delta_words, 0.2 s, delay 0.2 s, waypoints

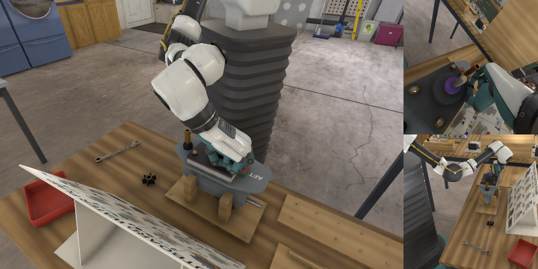R 65 365 350, 0 100 0, 98 0 -18, 1, tips 18 36 105, 19 58 108, 7 44 63, -10 41 57, -22 42 51. Base. Camera 562, 1 61 79, 100 -1 0

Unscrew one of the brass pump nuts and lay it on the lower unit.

R left 1t501508496i501491495m500500500r500502499l500500500 B500500500
